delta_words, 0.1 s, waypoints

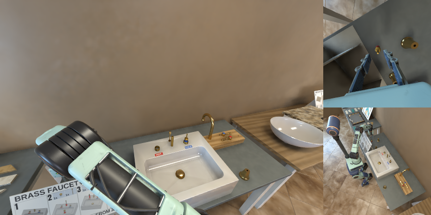R -448 654 337, 0 100 -2, -11 2 99, 48. Base. Camera 764, 0 51 86, 100 0 0

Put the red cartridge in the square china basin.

R left 2 down 34 away 4 tipaway 0 B500500500
